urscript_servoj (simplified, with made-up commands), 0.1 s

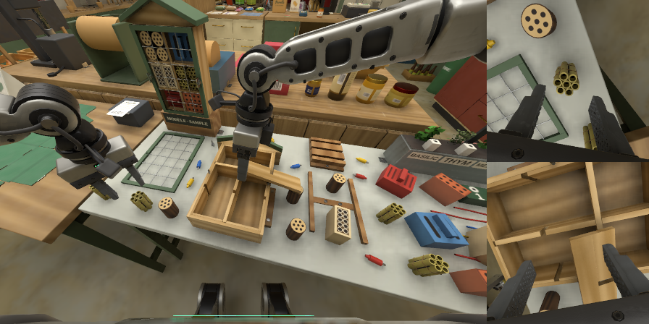R joints 112 17 -112 102 -65 69 0, 380 -8 139, -9 9 -99, 96 -24 -11, 76. L joints 107 74 -112 128 -89 83 -86, 334 284 105, 0 0 -100, -65 76 0, 50. Torso joints 392. Base. Head 0 49. Camera 118 0 442, 66 0 -75, 0 -100 0
right: servoj([1.9566, 0.2978, -1.9469, 1.7733, -1.1288, 1.1958, -0.0075])
right: rq_move(79)
left: servoj([1.8746, 1.2857, -1.9532, 2.2411, -1.5605, 1.4479, -1.5018])
left: rq_move(139)
set_torso([0.392])
set_base([0.000, 0.000, 0.0000])
set_head([-0.0013, 0.8491])

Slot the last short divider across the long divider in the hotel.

right: servoj([1.8868, 0.4218, -1.9292, 1.7285, -1.0715, 1.2124, -0.1568])
right: rq_move(71)
left: servoj([1.8747, 1.2848, -1.9531, 2.2414, -1.5605, 1.4486, -1.5008])
set_head([-0.0014, 0.8474])
